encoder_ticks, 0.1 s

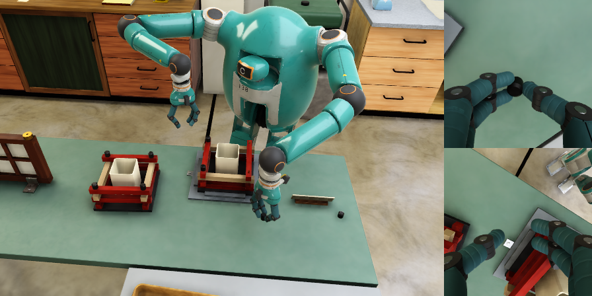R joints 84 68 -73 123 91 -84 -70, 371 -188 157, 1 0 -100, -80 59 -1, 30, tips 0 -24 146, 12 23 147, -12 23 146. L joints 87 43 -87 61 -83 75 95, 581 211 68, 0 1 -100, 50 87 0, 8, tips 0 12 144, 12 -12 146, -12 -13 146. Torso joints 485. Base. Camera 1280 377 945, -69 -31 -65, -42 91 1
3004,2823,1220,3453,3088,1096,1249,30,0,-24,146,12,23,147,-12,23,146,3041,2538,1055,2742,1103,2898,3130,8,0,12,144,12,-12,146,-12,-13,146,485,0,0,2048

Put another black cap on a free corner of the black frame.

3004,2824,1220,3453,3088,1096,1250,30,0,-24,146,12,22,147,-12,22,147,3074,2571,1049,2865,1106,2906,3226,0,0,3,140,12,-3,143,-12,-3,142,485,0,0,2048
